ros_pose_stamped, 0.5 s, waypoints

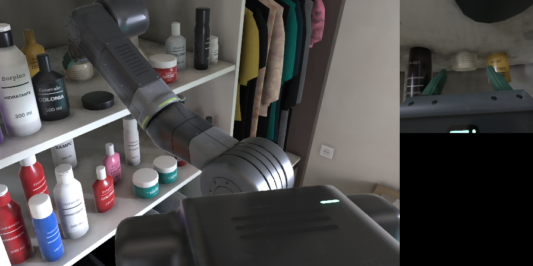R 155 674 1545, 13 81 -57, -99 15 -1, 80. Camera -272 -6 1796, 68 54 -50, 63 -77 3
pose: {position: {x: 0.1546, y: 0.6743, z: 1.5453}, orientation: {x: -0.578, y: 0.671, z: 0.300, w: 0.353}}
gripper: {position: 0.0800}

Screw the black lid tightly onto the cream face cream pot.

pose: {position: {x: 0.1671, y: 0.7294, z: 1.5247}, orientation: {x: -0.571, y: 0.674, z: 0.302, w: 0.358}}
